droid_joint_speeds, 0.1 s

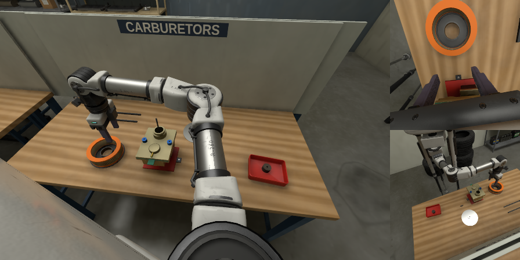R joints -21 96 -88 86 -83 92 -8, 485 517 163, -1 1 -100, 90 43 0, 65. Torso joints 644. Base. Head 26 47. Camera 242 35 635, 61 30 -73, 44 -90 0

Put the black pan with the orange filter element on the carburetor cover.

[-0.51, -0.10, -0.04, -0.62, -0.08, 0.00, -2.11, 0.41, 0.000, 0.000, 0.000, 0.00, 0.00, 0.00]
